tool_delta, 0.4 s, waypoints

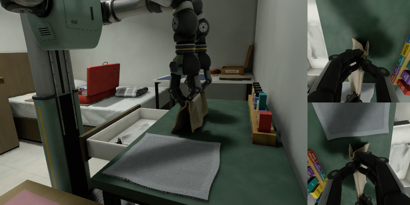R 95 158 614, 0 100 0, -90 -1 44, 2, tips 0 -6 143, 23 3 144, 0 14 147, -23 5 144. L 170 159 769, -1 100 0, 90 1 -43, 2, tips 0 6 143, 23 -4 144, 0 -13 148, -23 -6 145. Base. Camera 1121, -1 25 97, 100 5 0

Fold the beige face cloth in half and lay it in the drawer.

R500501472501500500498t500508496i500500500m500488496r500497499 L500499472500500500498t500491496i500501500m500511496r500504498 B500500500
